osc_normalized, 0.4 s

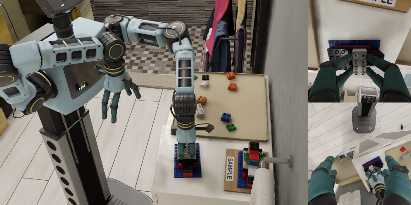R 336 -85 285, 0 0 -100, 0 100 0, 112, tips 19 -66 131, 19 66 131, -19 66 131, -19 -66 131. L 512 11 65, 0 0 -100, 51 -86 0, 24, tips 19 20 129, 19 -20 130, -19 -20 130, -19 20 130. Base. Camera 984 -759 1062, -47 61 -64, 83 55 -8

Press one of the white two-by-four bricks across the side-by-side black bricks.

[0.008, 0.000, -0.002, 0.000, 0.000, 0.000, -1.00, 0.000, 0.000, 0.000, 0.000, 0.000, 0.000, 0.000, 0.000, 0.000, 0.000, 0.000, 0.000, 0.007, -0.004, 0.071, 0.000, 0.000, 0.000, 0.59, 0.000, 0.195, 0.105, 0.000, -0.288, 0.197, 0.000, -0.282, 0.192, 0.000, 0.285, 0.187, 0.000, 0.000, 0.000]
